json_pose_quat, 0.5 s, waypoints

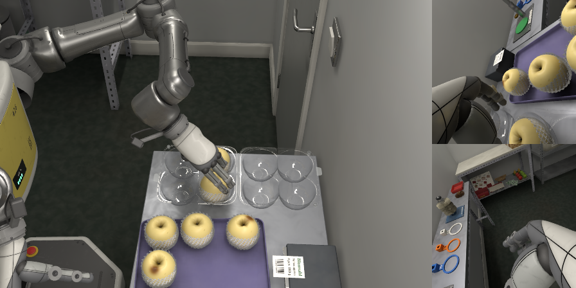R 355 -472 273, 76 -13 -64, -45 -82 -36, 104, tips 9 -10 133, 25 112 135, 7 113 135, -11 113 131. L 589 -45 108, 33 22 -92, -66 75 -5, 91, tips 10 2 134, 26 -105 136, 7 -105 136, -10 -43 71. Base. Camera 580 -837 1023, 2 70 -71, 100 -2 0
{"right": {"position": [0.355, -0.472, 0.273], "rotation": [0.065, -0.857, 0.294, -0.418], "gripper": 0.104, "thumb": [0.009, -0.010, 0.133], "index": [0.025, 0.112, 0.135], "middle": [0.007, 0.113, 0.135], "ring": [-0.011, 0.113, 0.131]}, "left": {"position": [0.589, -0.045, 0.108], "rotation": [0.198, -0.351, 0.914, 0.047], "gripper": 0.091, "thumb": [0.010, 0.002, 0.134], "index": [0.026, -0.105, 0.136], "middle": [0.007, -0.105, 0.136], "ring": [-0.010, -0.043, 0.071]}, "base": [0.000, 0.000, 0.000]}

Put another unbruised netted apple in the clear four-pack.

{"right": {"position": [0.356, -0.473, 0.272]}, "left": {"position": [0.556, -0.147, 0.113], "rotation": [0.201, -0.351, 0.913, 0.049], "gripper": 0.090, "ring": [-0.011, -0.043, 0.071]}}
